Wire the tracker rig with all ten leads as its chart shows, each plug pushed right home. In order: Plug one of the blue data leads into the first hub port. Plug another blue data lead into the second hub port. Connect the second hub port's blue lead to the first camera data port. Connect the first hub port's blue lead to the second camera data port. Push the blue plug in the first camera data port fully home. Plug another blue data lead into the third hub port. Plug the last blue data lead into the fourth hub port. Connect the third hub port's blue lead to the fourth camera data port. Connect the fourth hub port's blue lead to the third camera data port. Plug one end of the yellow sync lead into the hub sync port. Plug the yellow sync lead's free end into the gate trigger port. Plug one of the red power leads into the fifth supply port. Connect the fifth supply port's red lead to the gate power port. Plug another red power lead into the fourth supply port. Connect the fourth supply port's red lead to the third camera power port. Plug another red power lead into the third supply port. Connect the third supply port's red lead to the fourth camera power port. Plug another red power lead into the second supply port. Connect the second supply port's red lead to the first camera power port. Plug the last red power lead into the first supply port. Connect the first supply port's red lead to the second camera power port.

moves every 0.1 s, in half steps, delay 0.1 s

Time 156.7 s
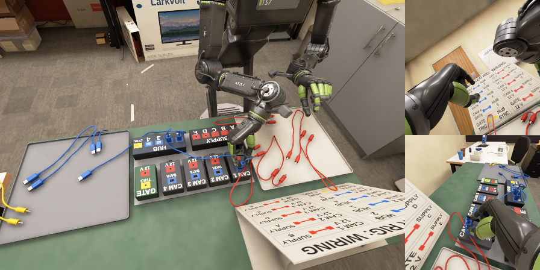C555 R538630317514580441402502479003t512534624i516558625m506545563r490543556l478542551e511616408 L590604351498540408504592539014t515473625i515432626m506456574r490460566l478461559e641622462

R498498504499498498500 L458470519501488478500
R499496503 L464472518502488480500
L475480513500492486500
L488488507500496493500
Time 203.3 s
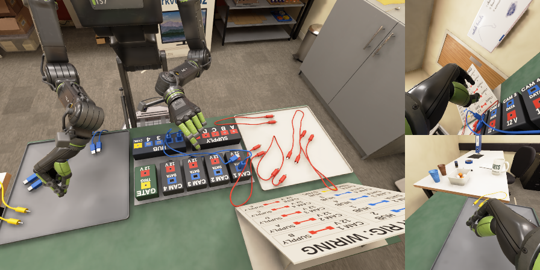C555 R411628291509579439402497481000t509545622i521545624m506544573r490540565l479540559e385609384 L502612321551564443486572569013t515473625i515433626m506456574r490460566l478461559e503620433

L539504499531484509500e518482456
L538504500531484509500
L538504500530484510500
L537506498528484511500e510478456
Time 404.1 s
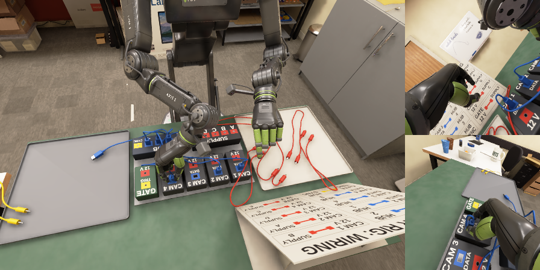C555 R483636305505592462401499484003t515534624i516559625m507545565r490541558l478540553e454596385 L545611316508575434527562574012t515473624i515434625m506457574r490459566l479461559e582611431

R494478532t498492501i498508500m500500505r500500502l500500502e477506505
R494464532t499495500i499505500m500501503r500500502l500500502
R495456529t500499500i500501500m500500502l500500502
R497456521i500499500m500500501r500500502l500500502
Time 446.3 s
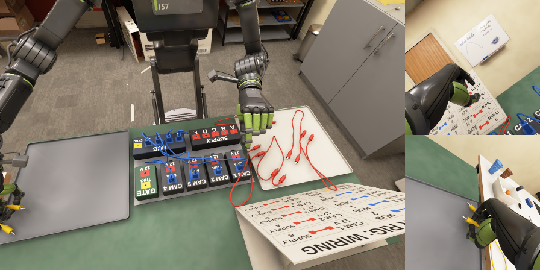C555 R372647284500600500485500401002t517534606i518557607m506544563r490541557l479540552e376589384 L531595314499568427503573568012t515473624i515434625m506457574r490459566l479461559e562617427

R508496502500512500500
R514498500500520500500
R519498500500528500500e509504495
R519496500500532500500e514506492
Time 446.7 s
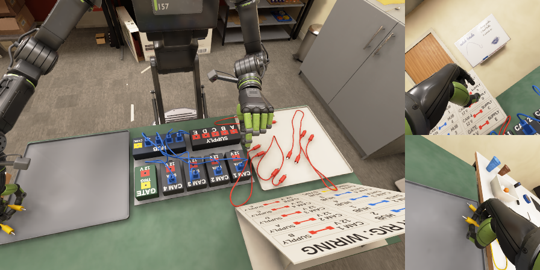C555 R373647284500600500476500403002t517534606i518557607m506545563r490543556l478541551e377590384 L531595314499568427503573568012t515473624i515434625m506457574r490459566l479461559e562617427

R519496500501534502500e520510490
R522498501501534502500
R521496499498534501500
R519496500498534501500
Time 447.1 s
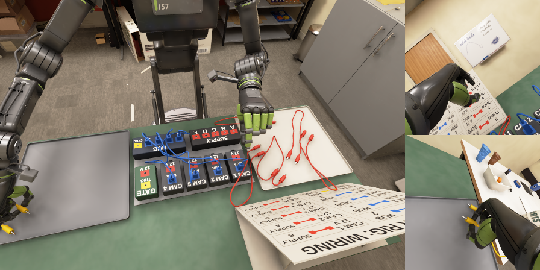C555 R377647284500600500453500412002t517534606i518557607m506545563r490543556l478541551e381592382 L531595314499568427503573568012t515473624i515434625m506457574r490459566l479461559e562617427

R522498501500534500500
R529498498502534499500
R538498497503534501500
R549498496501534502500
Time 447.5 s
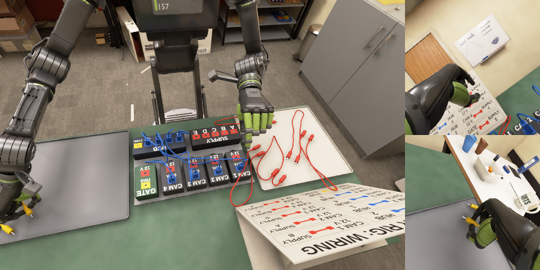C555 R382647283501600500431500427002t517534606i518557607m506545563r490543556l478541551e388594378 L531595314499568427503573568012t515473624i515434625m506457574r490459566l479461559e562617427

R554500497501530502500
R544504499500522500500
R528510499500514500500
R514516500
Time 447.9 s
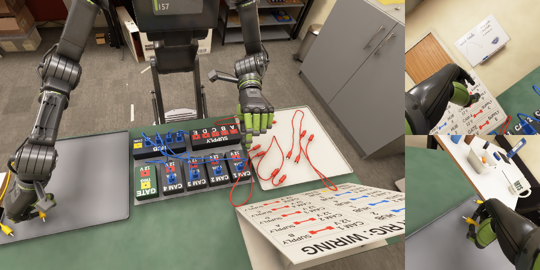C555 R393648282500600500416500445002t517534606i518557607m506545563r490543556l478541551e399595372 L531595314499568427503573568012t515473624i515434625m506457574r490459566l479461559e562617427

R508516502500504500500
R504514502
R503510501
hold
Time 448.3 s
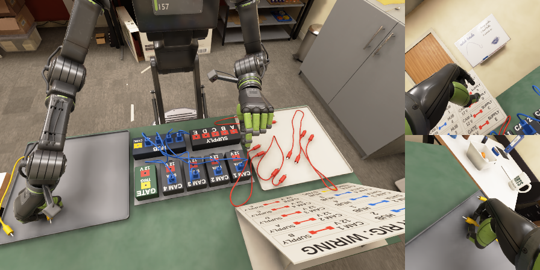C555 R394652282501600500415501448002t517534606i518557607m506545563r490543556l478541551e401596371 L531595314499568427503573568012t515473624i515434625m506457574r490459566l479461559e562617427

hold
hold
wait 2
Rt500503499i500497499
Rt500501500i500499500
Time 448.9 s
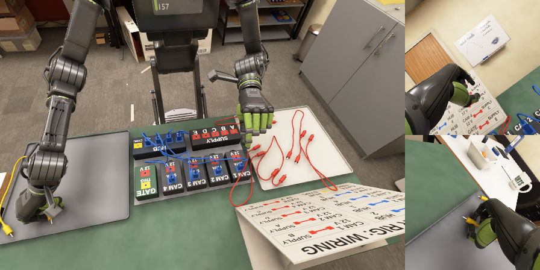C555 R394653282500600500415500447002t517534606i518557607m506545563r490543556l478541551e402596371 L531595314499568427503573568012t515473624i515434625m506457574r490459566l479461559e562617427

Rt500499500i500501500
Rt500496501i499503500
Rt500494501i499507500
Rt500489501i499512500m500499505r500498503l501498503
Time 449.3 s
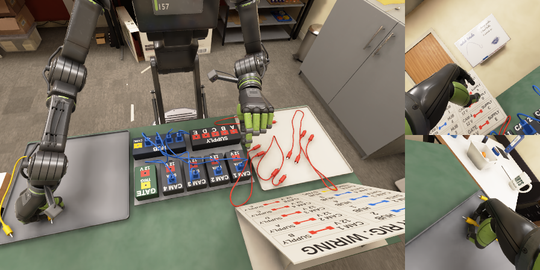C555 R394653282500600500415500447006t517531607i518559607m506545563r490543556l478541551e402596371 L531595314499568427503573568012t515473624i515434625m506457574r490459566l479461559e562617427

Ri499512500m500498507r500498506l501498505
Rt500493500m500498508r500499504l500499504
Rt500496499i500501500m500500506r500500502l500500502
R501494502t500502499i500497500m500501504r500499505l500500504
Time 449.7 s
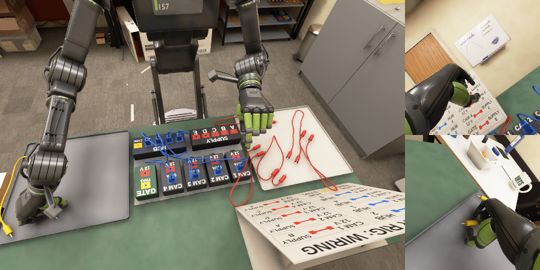C555 R394653282500600500415501447020t517523607i517571607m506543570r490541561l479539555e402596371 L531595314499568427503573568012t515473624i515434625m506457574r490459566l479461559e562617427

R501488502t500506499i500494499m500501500r500500503l501500502
R501476502t500508499m500500497r500501498l500501498
R502464503t500505499r500500497l501501497
R499456503t500498501i500502501m500500503r500499503l500499503
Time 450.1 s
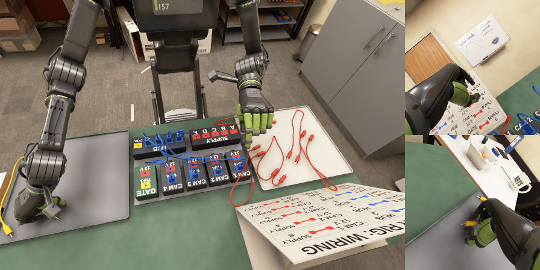C555 R394650282500600500415500447013t517527606i517566607m506544571r490541562l479540556e400595371 L531595314499568427503573568012t515473624i515434625m506457574r490459566l479461559e562617427

R499454503t500497501m500500504
R501460502
R501472502
R501486502
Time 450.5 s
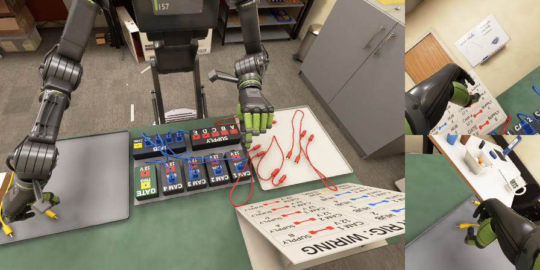C555 R394642282500600500415500447016t517525607i517568608m506544574r490540566l479539560e399594371 L531595314499568427503573568012t515473624i515434625m506457574r490459566l479461559e562617427

R501494502
hold
hold
R502496503498494501500t500501500i500499500
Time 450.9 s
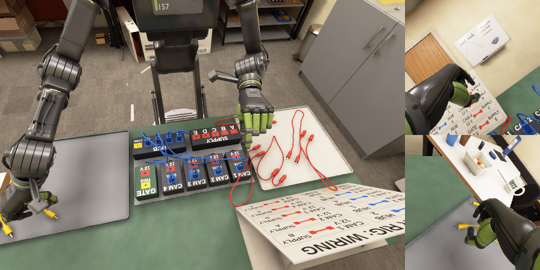C555 R394640282500600500415501447016t517525607i517569608m506544574r490540566l479539560e399594371 L531595314499568427503573568012t515473624i515434625m506457574r490459566l479461559e562617427

R500494504498488501500t500503499i500497499m500500499r500500499l500501499
R496494505500480500500t500501500i499500500m499500500r500501500
R495492503500472500500t500502499i500498499m500500499r500500499
R498492504500468500500t500500501i500500501m500500501r500500501l501500500
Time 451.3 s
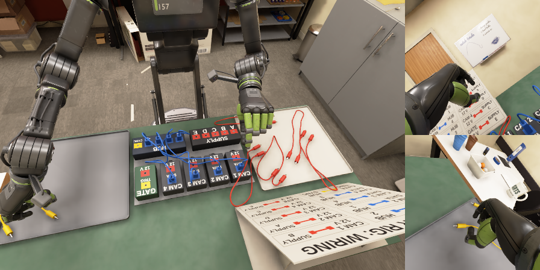C555 R394640282500600500424500436013t517527606i517567607m506544574r490540566l478540559e394595374 L531595314499568427503573568012t515473624i515434625m506457574r490459566l479461559e562617427

R496492505500468500500e467494518
R494490506500468500500t500499500
R494488506500466500500
R493484507499468498500
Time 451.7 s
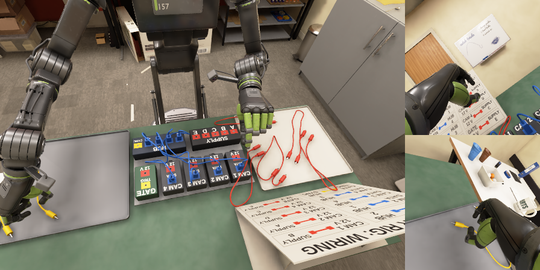C555 R393639283500600500439500420013t517527607i517567608m506543575r490540566l479539559e389594377 L531595314499568427503573568012t515473624i515434625m506457574r490459566l479461559e562617427

R489484509499470498500
R491486508499478498500
R494488506500486500500
R498492504500492500500
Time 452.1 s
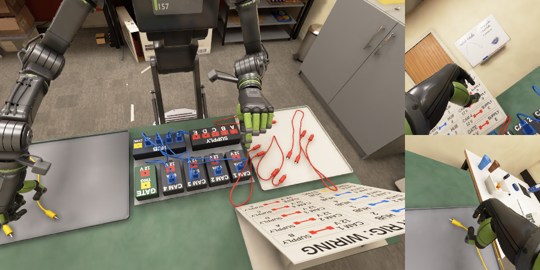C555 R390636284500600500456500410014t517527606i517567608m506544575r490540566l479539559e382592381 L531595314499568427503573568012t515473624i515434625m506457574r490459566l479461559e562617427

hold
hold
hold
R506510499
R511526495
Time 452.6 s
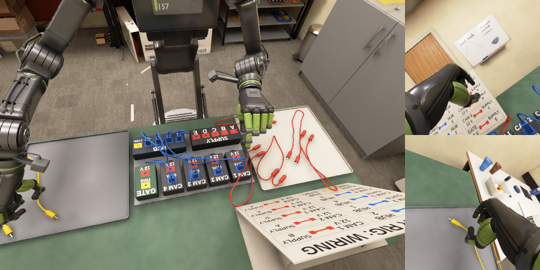C555 R390636284500600500458500409014t517527606i517567608m506544575r490540566l479539559e382592381 L531595314499568427503573568012t515473624i515434625m506457574r490459566l479461559e562617427

R517544494500502500500
R521554492
R517552494498502501500
R511540495
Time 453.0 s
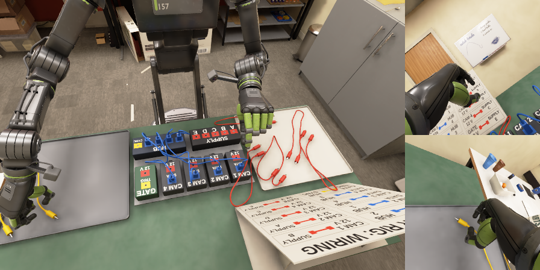C555 R393645282500600501458501409014t517527606i517567608m506544575r490540566l479539559e386594380 L531595314499568427503573568012t515473624i515434625m506457574r490459566l479461559e562617427

R506526499
R503516501
R502508503
R502504503
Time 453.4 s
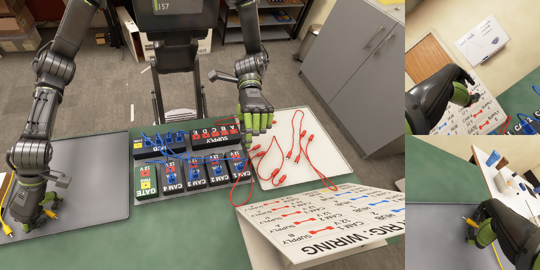C555 R395652281500600500457500410014t517527606i517567608m506544575r490540566l479539559e390596379 L531595314499568427503573568012t515473624i515434625m506457574r490459566l479461559e562617427

R501502502
hold
hold
Rt500505500i500495500
hold
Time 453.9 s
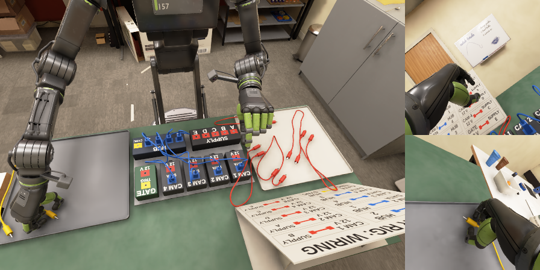C555 R395653281500600499457500410013t517527606i517566607m506544575r490540566l479539559e390597379 L531595314499568427503573568012t515473624i515434625m506457574r490459566l479461559e562617427

hold
Ri500495500
R503500505t500501500
Rt500502500i500495500
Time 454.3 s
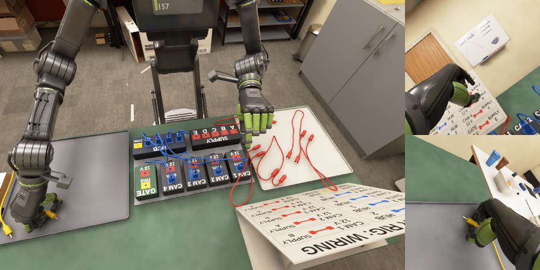C555 R395653281500600499457500410006t517532606i518562607m506544575r490540566l479539559e390597379 L531595314499568427503573568012t515473624i515434625m506457574r490459566l479461559e562617427

Rt500503500i500495500
Rt500503500
Rt500499500i500498500
Rt501501499i501498499m500500499r500500499
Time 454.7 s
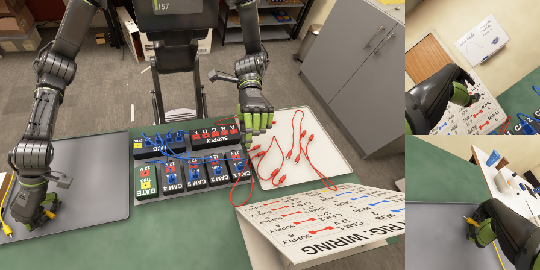C555 R395653281500600499457499410003t517533606i518559608m506544575r490540566l479539559e390597379 L531595314499568427503573568012t515473624i515434625m506457574r490459566l479461559e562617427

Rt501503498i501496498m500500497r500500497l500500498
Rt501504498
Rt500504498i500495498m500500497r500500497l500500497
R502498503m500500497r500500497
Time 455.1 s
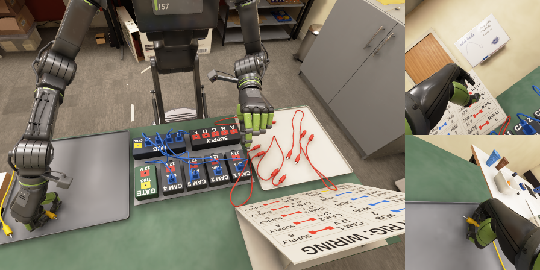C555 R395653281500600499457500410002t518534606i519558607m506544572r490540564l479539558e390597379 L531595314499568427503573568012t515473624i515434625m506457574r490459566l479461559e562617427

R502492503m500500497r500500497l501501498
R502482503m500500497r500500497l501501498
R499472503m500500497r500500497l500501498
R501470502m500500497l500500498
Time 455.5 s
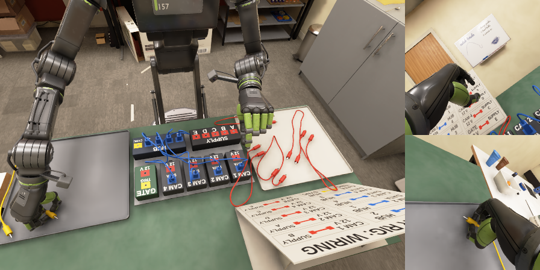C555 R395651281500600500457500410001t517534606i518558607m506544568r491540560l479540555e389596379 L531595314499568427503573568012t515473624i515434625m506457574r490459566l479461559e562617427

R501474502m500500497r500501497l500500498
R501484502
R501492502m500501497l500501498
hold
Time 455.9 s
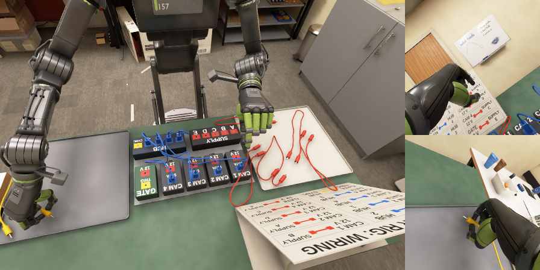C555 R395647281500600500457500410001t517534606i518558607m506544565r491541557l479541553e388595379 L531595314499568427503573568012t515473624i515434625m506457574r490459566l479461559e562617427

Ri501496498r499501499
hold
R501498502500504500500
R501498502500512500500r500502499
